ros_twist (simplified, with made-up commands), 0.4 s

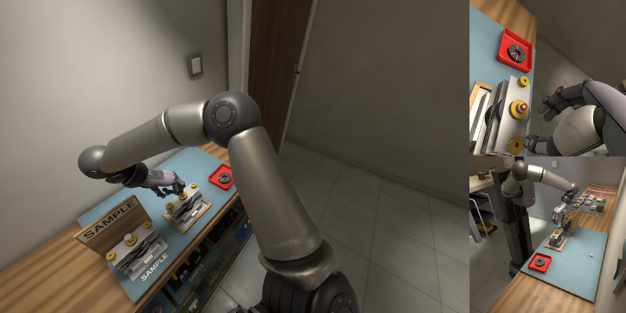R 463 -126 166, 0 0 -100, -35 -94 1, 28, tips 13 19 104, 20 59 105, 6 60 105, -8 34 56. Base. Camera 112 -59 584, 54 -51 -67, -69 -73 0

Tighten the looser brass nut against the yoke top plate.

twist: {linear: {x: -0.003, y: 0.022, z: -0.054}, angular: {x: -0.01, y: 0.01, z: 0.13}}
gripper: {position: 0.028}
thumb: {thumb_x: 0.000, thumb_y: 0.000, thumb_z: 0.000}
index: {index_x: 0.000, index_y: 0.000, index_z: 0.000}
middle: {middle_x: 0.000, middle_y: 0.000, middle_z: 0.000}
ring: {ring_x: 0.000, ring_y: 0.000, ring_z: 0.000}
cmd_vel: {linear: {x: 0.000, y: 0.000}, angular: {z: 0.000}}
